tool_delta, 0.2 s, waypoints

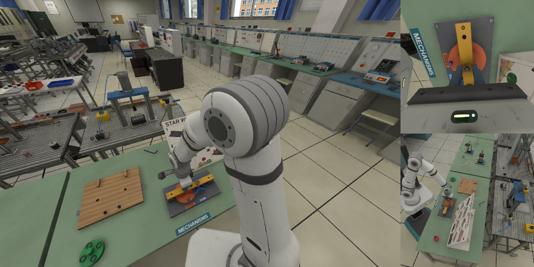R -79 631 333, -1 100 0, -43 0 90, 25. Base. Camera 715, 0 65 76, 100 0 0

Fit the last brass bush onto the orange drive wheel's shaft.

R500500511500500500476 B500500500
